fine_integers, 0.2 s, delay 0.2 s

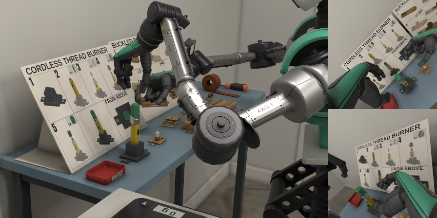R 516 42 143, 1 86 -52, 100 -2 -1, 43, tips 15 18 124, 23 76 125, 6 76 125, -10 40 65, -21 39 59. L 510 180 220, 0 0 -100, -93 36 0, 40, tips 16 -20 124, 23 -75 125, 6 -75 125, -10 -40 65, -21 -40 58. Camera 92 1262 530, 28 -91 -31, -95 -31 3
51572,4210,14288,-16205,-15755,-9031,4321,1523,1798,12409,2337,7606,12519,602,7633,12503,-990,4005,6528,-2139,3920,5929,51028,18014,21956,17808,-25863,6,3998,1555,-2013,12378,2331,-7526,12512,627,-7495,12471,-964,-3991,6493,-2107,-3951,5847

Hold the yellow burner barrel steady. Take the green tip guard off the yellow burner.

51823,8473,9978,-15621,-15104,-9610,4618,1519,1642,12424,2338,7759,12516,600,7688,12521,-990,4005,6588,-2119,3921,5947,51963,13996,19527,16818,-26584,178,4647,1520,-1600,12434,2359,-7796,12531,680,-7746,12536,-967,-3994,6600,-2091,-3930,5958
